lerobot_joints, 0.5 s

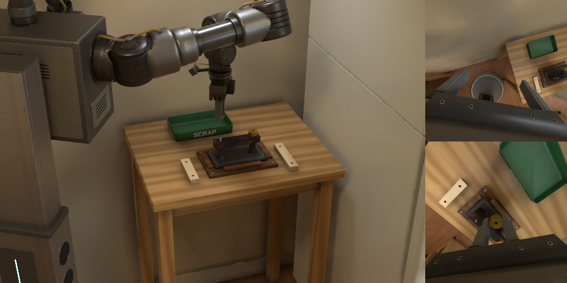R joints 104 56 -121 114 -69 -1 -127, 447 -390 941, 0 1 -100, 100 6 0, 27. L joints 162 -9 -117 136 -31 16 -130, 337 19 1171, 34 0 -94, 1 -100 0, 110. Torso joints 784. Base. Camera -1361 -798 1930, 84 20 -51, 23 -97 -1
{"right_j1.pos": 103.5, "right_j2.pos": 55.6, "right_j3.pos": -120.6, "right_j4.pos": 114.4, "right_j5.pos": -69.1, "right_j6.pos": -0.6, "right_j7.pos": -126.6, "right_grip.pos": 24, "left_j1.pos": 162.2, "left_j2.pos": -8.7, "left_j3.pos": -117.2, "left_j4.pos": 135.5, "left_j5.pos": -30.8, "left_j6.pos": 15.7, "left_j7.pos": -130.0, "left_grip.pos": 100, "t1.pos": 784.3, "forward.pos": 0.0, "left.pos": 0.0, "turn_left.pos": 0.0}

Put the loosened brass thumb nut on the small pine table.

{"right_j1.pos": 94.0, "right_j2.pos": 47.5, "right_j3.pos": -116.4, "right_j4.pos": 99.0, "right_j5.pos": -66.4, "right_j6.pos": -1.4, "right_j7.pos": -69.5, "right_grip.pos": 19, "left_j1.pos": 162.4, "left_j2.pos": -8.4, "left_j3.pos": -117.2, "left_j4.pos": 135.4, "left_j5.pos": -30.8, "left_j6.pos": 16.2, "left_j7.pos": -130.2, "left_grip.pos": 100, "t1.pos": 781.6, "forward.pos": 0.0, "left.pos": 0.0, "turn_left.pos": 0.0}
